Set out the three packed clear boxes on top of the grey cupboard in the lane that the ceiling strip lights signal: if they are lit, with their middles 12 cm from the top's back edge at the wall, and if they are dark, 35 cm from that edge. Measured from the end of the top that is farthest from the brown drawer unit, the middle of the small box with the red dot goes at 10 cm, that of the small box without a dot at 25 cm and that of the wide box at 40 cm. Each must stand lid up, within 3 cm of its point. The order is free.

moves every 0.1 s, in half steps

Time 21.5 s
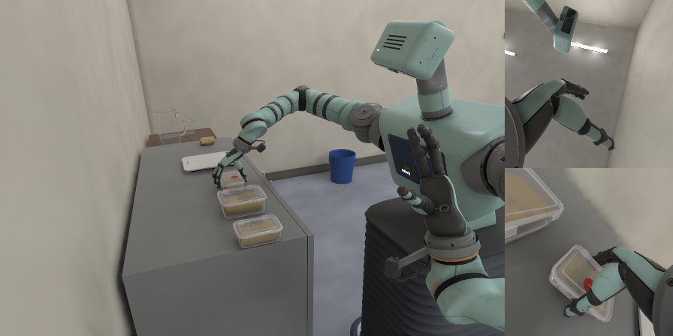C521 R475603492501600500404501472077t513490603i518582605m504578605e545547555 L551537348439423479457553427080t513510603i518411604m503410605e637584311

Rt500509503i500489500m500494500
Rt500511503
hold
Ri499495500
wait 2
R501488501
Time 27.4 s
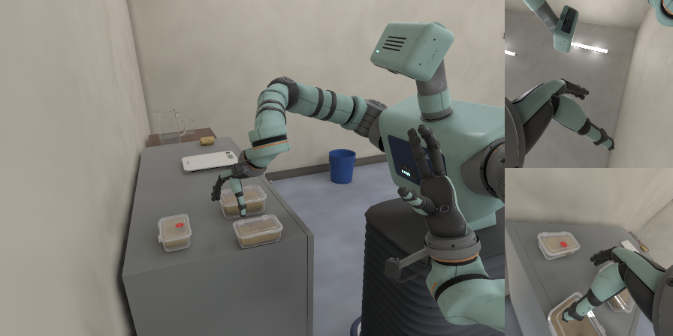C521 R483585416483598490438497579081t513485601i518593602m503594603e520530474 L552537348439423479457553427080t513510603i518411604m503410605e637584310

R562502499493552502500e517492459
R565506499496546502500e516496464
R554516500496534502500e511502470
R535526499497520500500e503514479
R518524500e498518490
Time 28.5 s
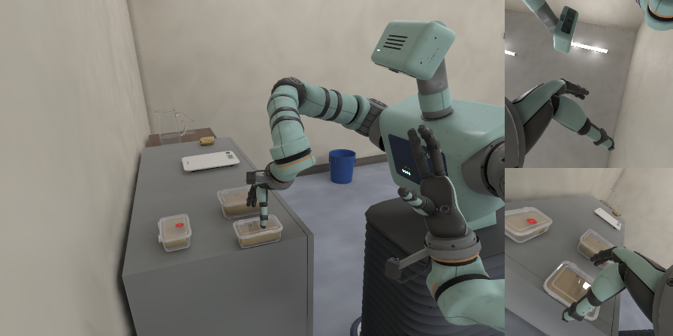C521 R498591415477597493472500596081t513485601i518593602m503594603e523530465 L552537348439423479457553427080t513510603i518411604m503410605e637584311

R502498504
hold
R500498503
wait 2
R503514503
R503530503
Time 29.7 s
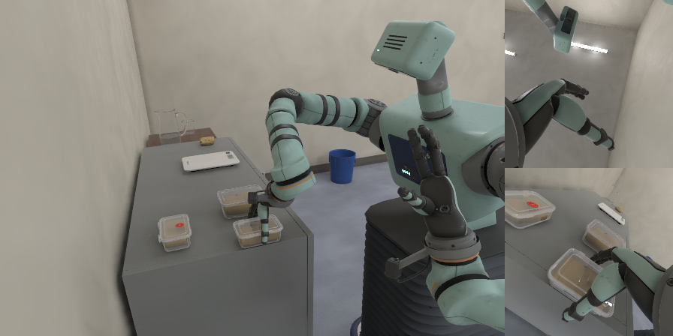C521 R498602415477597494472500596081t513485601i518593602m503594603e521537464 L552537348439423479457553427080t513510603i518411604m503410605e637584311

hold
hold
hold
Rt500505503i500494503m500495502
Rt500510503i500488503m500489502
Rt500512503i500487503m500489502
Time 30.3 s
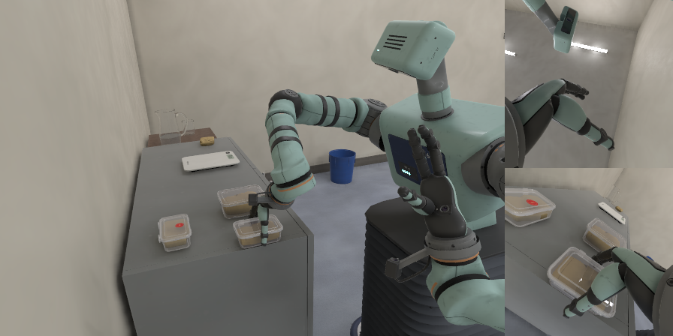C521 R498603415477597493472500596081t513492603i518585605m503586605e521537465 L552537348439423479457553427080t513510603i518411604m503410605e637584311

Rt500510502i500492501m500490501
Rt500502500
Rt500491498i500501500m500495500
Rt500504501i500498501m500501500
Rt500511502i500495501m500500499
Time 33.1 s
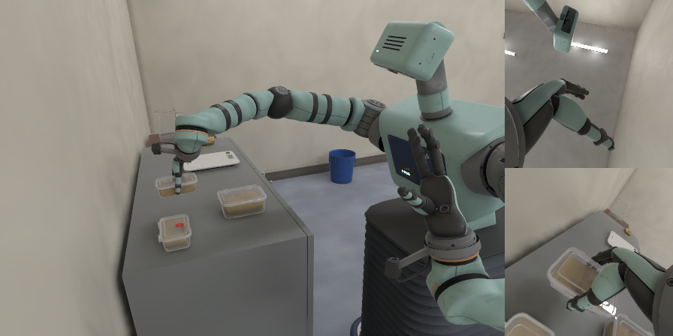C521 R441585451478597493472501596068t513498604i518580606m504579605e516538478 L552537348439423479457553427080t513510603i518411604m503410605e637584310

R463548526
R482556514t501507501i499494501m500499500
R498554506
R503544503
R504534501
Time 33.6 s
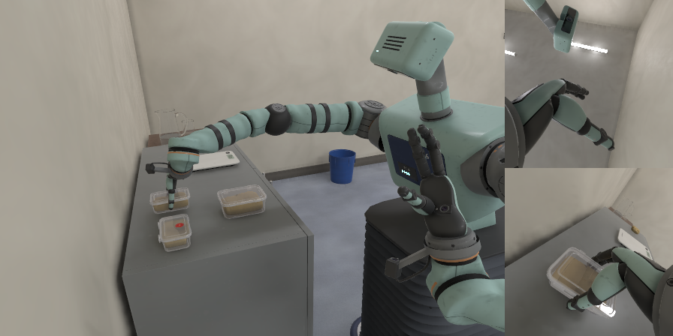C521 R435599455477597493472500596069t513498605i517580606m504579605e515549476 L551537348439423479457553427080t513510603i518411604m503410605e637584310

R506522502
hold
R504498504
hold
hold
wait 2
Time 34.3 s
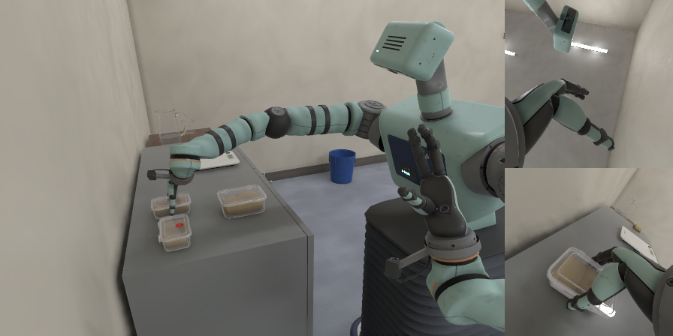C521 R435603454477597493472500596069t513498605i517580606m504579605e515550476 L552537348439423479457553427080t513510603i518411604m503410605e637584310

R507496504
hold
hold
hold
R503498503t500503500i500497500
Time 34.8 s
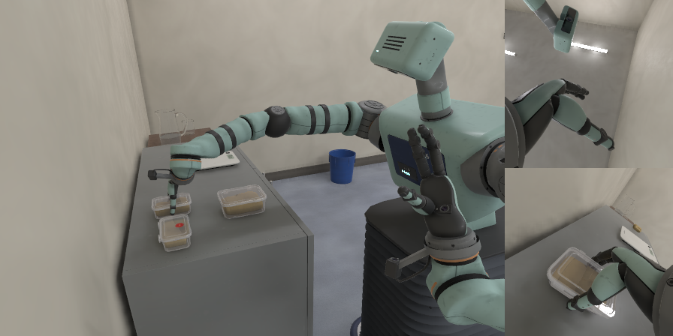C521 R436603454477597493472500596069t513498604i517580606m504579605e515550477 L552537348439423479457553427080t513510603i518411604m503410605e637584310

Rt500499500i500499500m500499500
R504498504i500501500m500501500
Rt500499500i500502500m500502500
Rt500499500i500503500m500503500
Rt500498500i500503500m500504500
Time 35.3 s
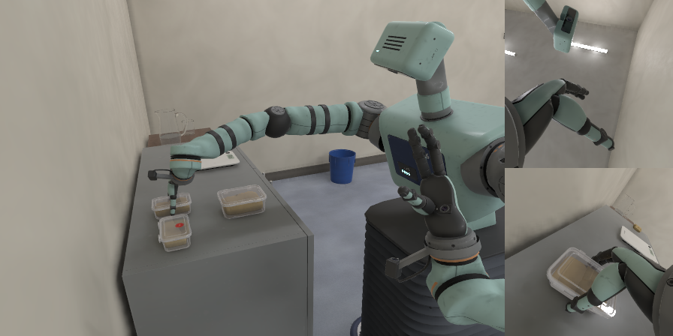C521 R436603455477597493472500596075t513495604i517584605m504581605e515550477 L552537348439423479457553427080t513510603i518411604m503410605e637584310

Rt500492499i500509498m500510500
R503494503t500486495i500515494m500515497
R504474504t500483492i500518490m500517493
R506450502t501488493i500511493m500513493
R510432504t499494496i501508495
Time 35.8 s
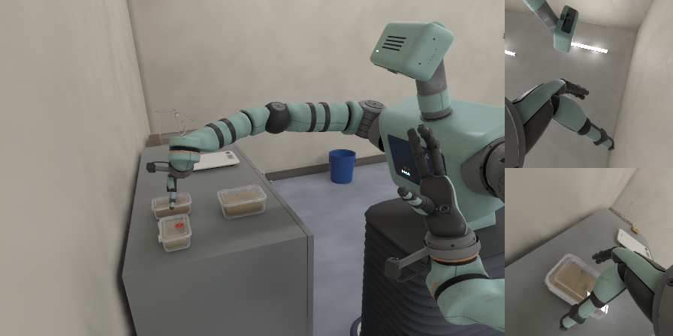C521 R436598454477597493472500596081t513478598i517600599m503599600e515547477 L551537348439423479457553427080t513510603i518411604m503410605e637584310

R520424504t500499498i501504496
R551440503m500501499e503448545
R582464504i500503497
R597484503i500503497
R599498503i500503497
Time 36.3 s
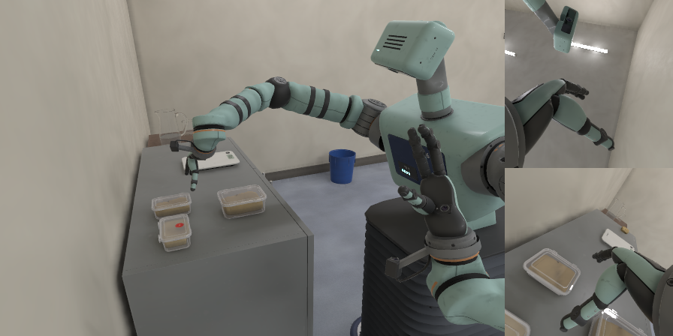C521 R454585454475597493471500596081t513477596i518601598m503602598e517531492 L552537348439423479457553427080t513510603i518411604m503410605e637584311

R597500503i500503497
R594500503i500503497
R588502500i500503497
R579502501i500503497
R568502502i500503497
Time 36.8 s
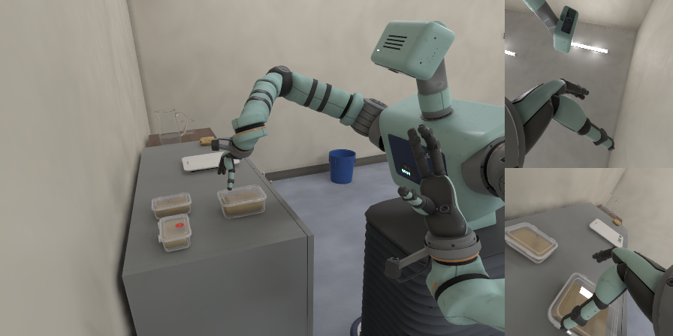C521 R478586454476597493471500596081t513477596i517601598m503602598e520524501 L552537348439423479457553427080t513510603i518411604m503410605e637584311

R558504501i500503497
R547510501i501503497
R534516501i501503497
R517512502i501503497
R506502502i500503497
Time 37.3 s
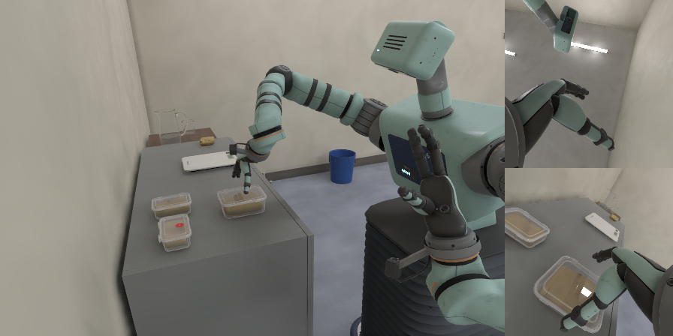C521 R486589454476597493472500596081t513477596i518601598m503602598e520524502 L551537348439423479457553427080t513510603i518411604m503410605e637584311

Ri500503497
Ri500503497
Ri500503497
Ri500503497
R500498500i500503497
Ri500503497
Ri500503497
R500498503i500503497
Ri500503497
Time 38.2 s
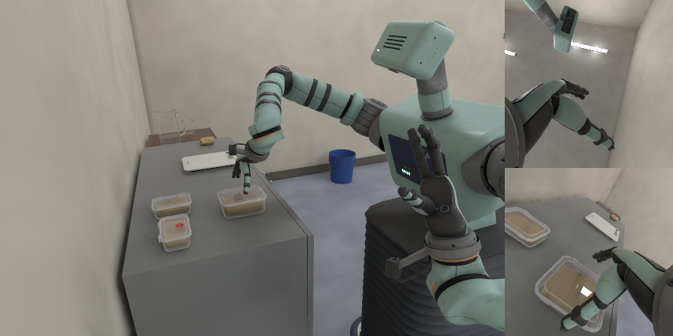C521 R486589453477597493472500596081t513477596i517601598m503602598e520524502 L552537348439423479457553427080t513510603i518411604m503410605e637584311

Ri500503497
Ri501502497
hold
Ri500500499
hold
R501506501i500499500e493516499
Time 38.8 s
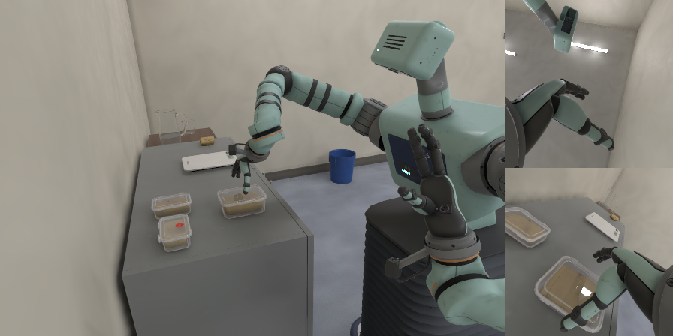C521 R486589453477597493472500596081t513477596i518603596m503602598e520524502 L552537348439423479457553427080t513510603i518411604m503410605e637584311

R501520501
R500528503
R502528504
R503526503
R501520501
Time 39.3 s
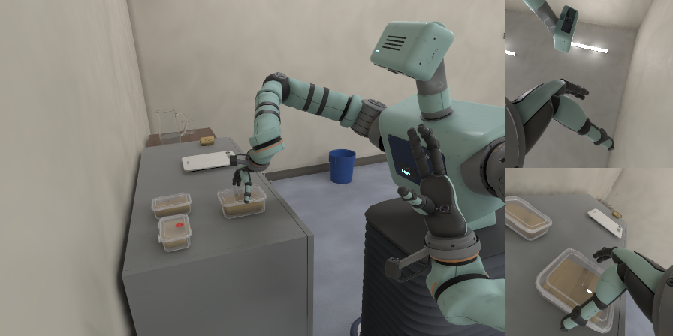C521 R486596453477597493472500596081t513477596i518602596m503602598e518530502 L551537348439423479457553427080t513510603i518411604m503410605e637584310

R501514501
hold
hold
Rt500500501i500501500m500499501
Rt500505503i500495503m500493504
Rt500511507i500489507m500489507
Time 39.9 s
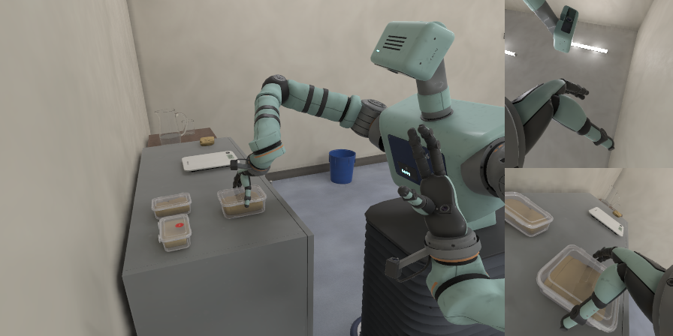C521 R486598453477597493472500596081t512479598i518599598m503599600e517531501 L552537348439423479457553427080t513510603i518411604m503410605e637584310

Rt500506504i500499501m500499500
Rt500504501i500499500m500500499
Ri500499500
Rt500508502i500491504m500493503
Rt500508503
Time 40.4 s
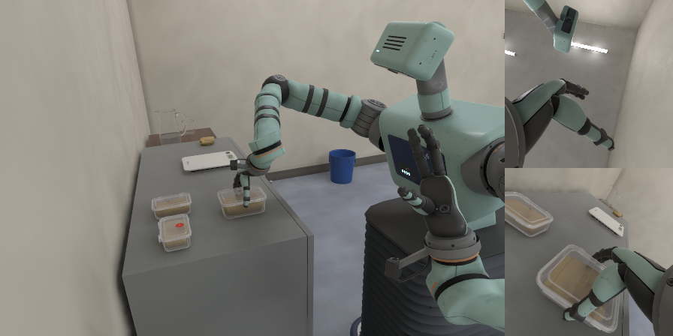C521 R486598453477597493472500596081t512486601i518595601m503594602e517531501 L552537348439423479457553427080t513510603i518411604m503410605e637584310

hold
Ri499495502m500498501
Rm500499501
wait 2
R500490503
R500478503
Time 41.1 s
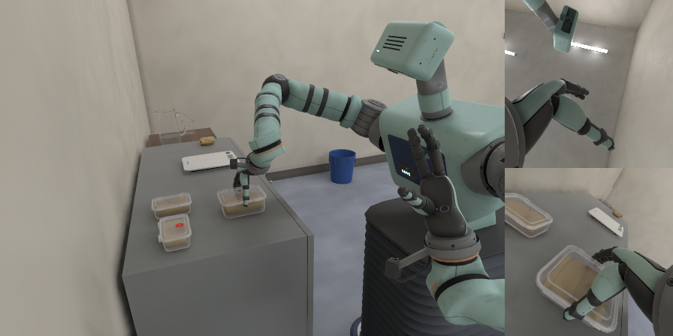C521 R486597453477597493472500596081t512487602i518595601m503592604e518530501 L551537348439423479457553427080t513510603i518411604m503410605e637584310

R499458504
R496440507
R476442518
R444456536
R422474549
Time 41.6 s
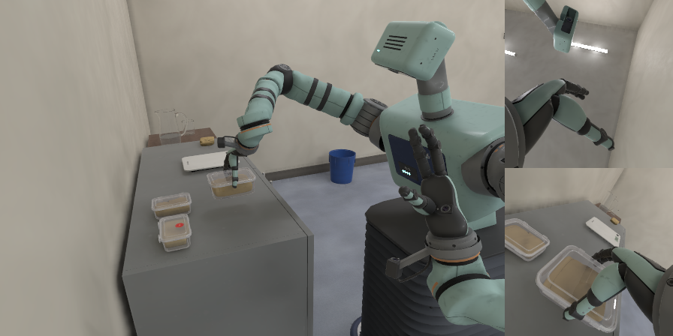C521 R477584459477597493472501596081t512487602i518595601m503592604e521524505 L552537348439423479457553427080t513510603i518411604m503410605e637584310

R415490553
R414496555
R414496555
R414498555
R414498555
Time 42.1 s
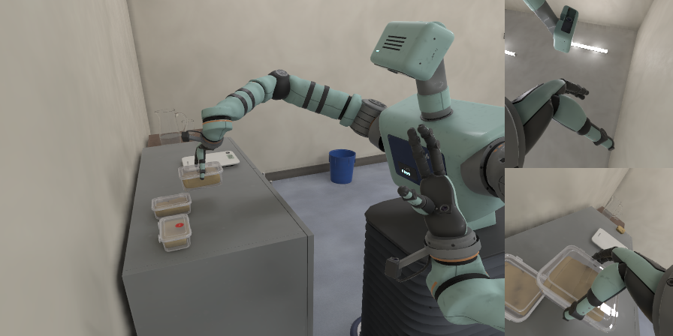C521 R453584474478597493472501596081t512487602i518595601m503592604e520528509 L552537348439423479457553427080t513510603i518411604m503410605e637584310

R414498555
R413496553
R418498550
R425502546
R439514539
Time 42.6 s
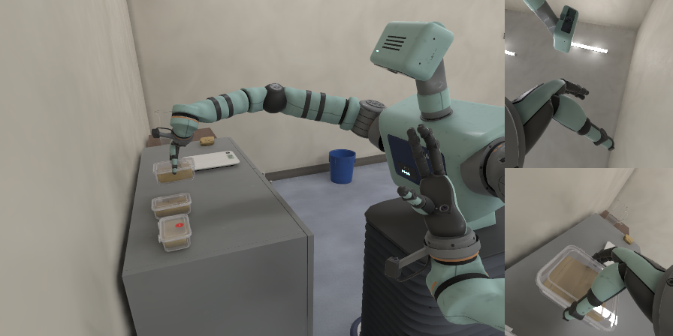C521 R430585487478597492472501596081t512487602i518595601m503592604e516537502 L551537348439423479458553427080t513510603i518411604m503410605e637584310

R454530531
R471540520
R489544509
R502540504
R506532502
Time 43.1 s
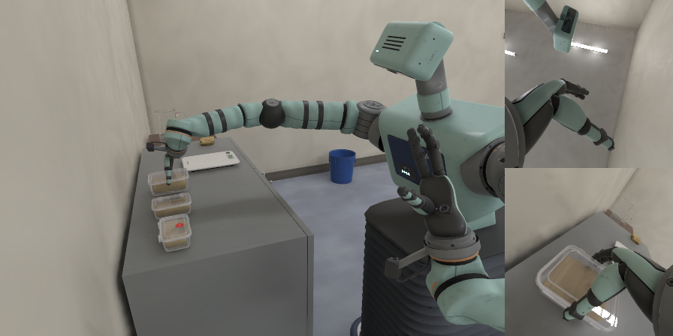C521 R424596491477597493472501596081t512487602i518595601m503592604e513548495 L551537348439423479457553427080t513510603i518411604m503410605e637584310

R504518501
R506506500
hold
hold
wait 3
R507496501
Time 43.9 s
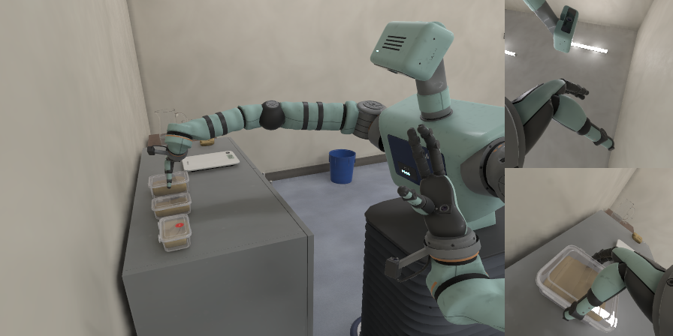C521 R424598491477597493472500596081t512487602i518595601m503592604e513549496 L551537348439423479457553427080t513510603i518411604m503410605e637584310

R509496502
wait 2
Ri500495502
R504498501t500503501i500498501m500499500
R504500501t500499500i500501500m500501500
Rt500499499i500501499m500501499
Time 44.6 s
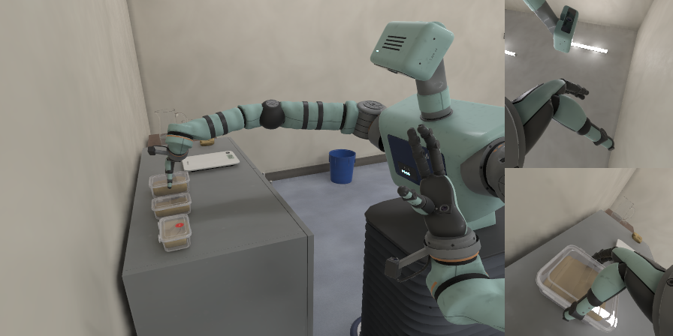C521 R425598491477597493472500596081t512485601i518597600m503593604e513549496 L552537348439423479457553427080t513510603i518411604m503410605e637584310

Rt500498499i500501499m500502499
Ri500502498m500503498
Rt500497498i500503498m500504498
Rt502493496i500506496m500508495
R506492502t501493496i500504498
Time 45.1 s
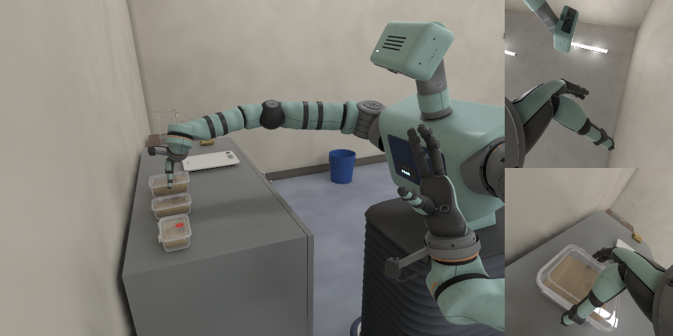C521 R425598491477597493472500596081t513480598i518601597m503600600e513549496 L551537348439423479457553427080t513510603i518411604m503410605e637584310

R506472502t499495497i500502499
R506448502t499498498
R512426505
R523416507
R540422512
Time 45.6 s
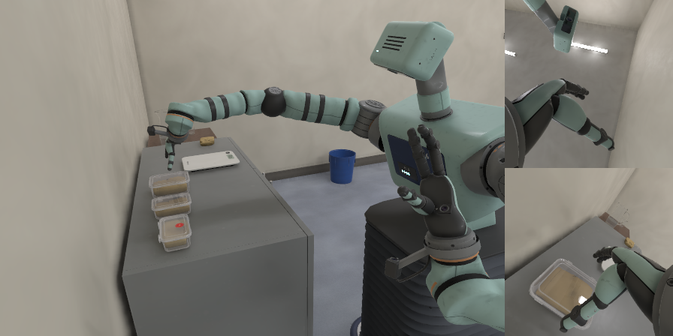C521 R428581491476597493472500596081t513477596i518602596m503602598e515539499 L551537348439423479457553427080t513510603i518411604m503410605e637584310

R556436518
R561450522e522460562
R558462519
R549470517
R541476515
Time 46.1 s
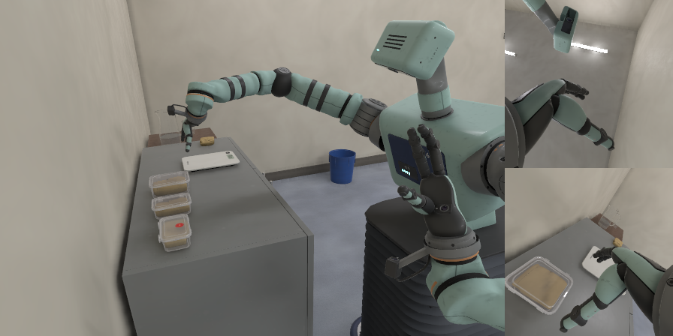C521 R442570496476597493472500596081t513477596i518602596m503603598e522527517 L552537348439423479457553427080t513510603i518411604m503410605e637584311

R525484508
hold
hold
hold
hold
hold
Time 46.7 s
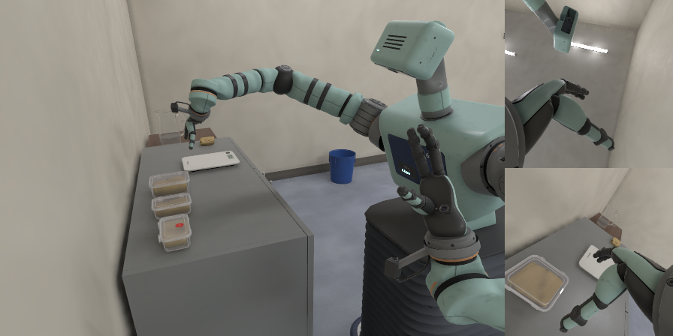C521 R444569497477597493472500596081t513477596i518602596m503603598e524525519 L551537348439423479457553427080t513510603i518411604m503410605e637584311

R500496500
hold
hold
hold
hold
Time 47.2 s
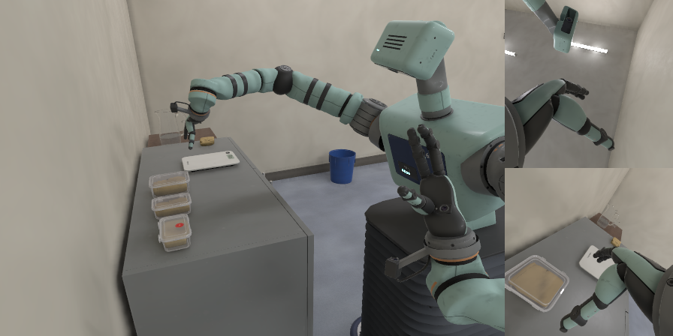C521 R444569496477597493472500596081t513477596i518602596m503603598e524525519 L551537348439423479457553427080t513510603i518411604m503410605e637584311

hold
hold
hold
hold
